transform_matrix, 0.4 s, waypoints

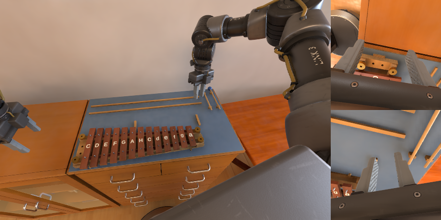R 530 -376 1039, -21 6 -98, 17 -98 -9, 29. L 515 293 1097, 0 0 -100, 96 -27 0, 70. Base. Camera 122 -30 1522, 60 -25 -76, -39 -92 0
right matrix: 0.963 0.168 -0.210 0.530 0.184 -0.981 0.058 -0.376 -0.196 -0.094 -0.976 1.039; gripper: 0.029
left matrix: 0.266 0.964 0.000 0.515 0.964 -0.266 0.004 0.293 0.004 -0.001 -1.000 1.097; gripper: 0.070
base: 0.000 0.000 0.000

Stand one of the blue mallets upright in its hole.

right matrix: 0.936 -0.258 -0.239 0.544 -0.252 -0.966 0.059 -0.445 -0.246 0.005 -0.969 1.025; gripper: 0.024
left matrix: 0.264 0.964 -0.002 0.515 0.964 -0.264 -0.003 0.293 -0.003 -0.001 -1.000 1.097; gripper: 0.069
